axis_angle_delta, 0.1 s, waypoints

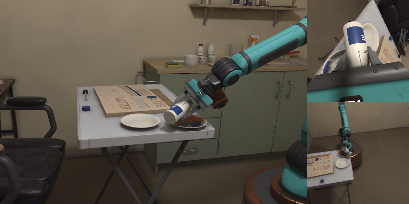R 673 -27 70, 71 -17 -68, 55 -47 69, 52. Camera 1026 919 413, -25 -92 -30, -97 25 3

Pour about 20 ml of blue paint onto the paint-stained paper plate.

position: -0.1 0.0 0.1; rotation: 0.56 -0.83 0.00 4.7; gripper: 4.5
